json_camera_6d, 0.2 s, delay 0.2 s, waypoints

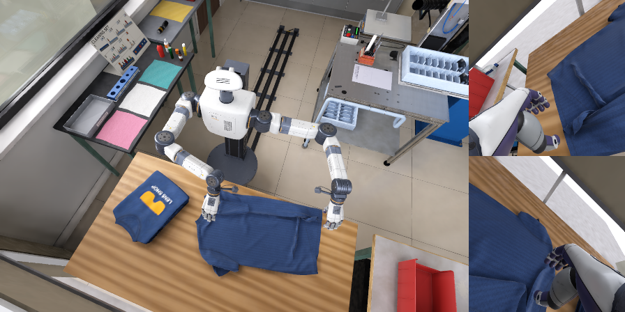R -100 291 1236, 1 48 88, -26 85 -46, 56, tips 15 11 124, 21 82 125, 4 83 126, -13 83 122, -28 86 109. L 469 323 1221, 0 47 88, 10 -88 47, 57, tips 14 -10 124, 21 -83 125, 4 -83 125, -12 -83 122, -28 -86 109. Base. Camera 1333, -1 -48 -88
{"right": {"position": [-0.100, 0.291, 1.236], "rotation": [0.966, 0.224, -0.129, -0.259, 0.851, -0.458], "gripper": 0.056, "thumb": [0.015, 0.011, 0.124], "index": [0.021, 0.082, 0.125], "middle": [0.004, 0.083, 0.126], "ring": [-0.013, 0.083, 0.122], "little": [-0.028, 0.086, 0.109]}, "left": {"position": [0.469, 0.323, 1.221], "rotation": [-0.994, -0.092, 0.050, 0.105, -0.878, 0.468], "gripper": 0.057, "thumb": [0.014, -0.010, 0.124], "index": [0.021, -0.083, 0.125], "middle": [0.004, -0.083, 0.125], "ring": [-0.012, -0.083, 0.122], "little": [-0.028, -0.086, 0.109]}, "base": [0.000, 0.000, 0.000]}

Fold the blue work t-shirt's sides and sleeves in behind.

{"right": {"position": [-0.105, 0.300, 1.231], "rotation": [0.981, 0.169, -0.097, -0.195, 0.863, -0.466], "gripper": 0.057, "thumb": [0.015, 0.011, 0.124], "index": [0.021, 0.083, 0.125], "middle": [0.004, 0.084, 0.126], "ring": [-0.013, 0.083, 0.122], "little": [-0.028, 0.086, 0.109]}, "left": {"position": [0.458, 0.345, 1.213], "rotation": [-0.994, -0.092, 0.050, 0.105, -0.878, 0.467], "gripper": 0.057, "thumb": [0.015, -0.010, 0.124], "index": [0.021, -0.083, 0.125], "middle": [0.004, -0.083, 0.125], "ring": [-0.012, -0.083, 0.122], "little": [-0.028, -0.086, 0.109]}, "base": [0.000, 0.000, 0.000]}
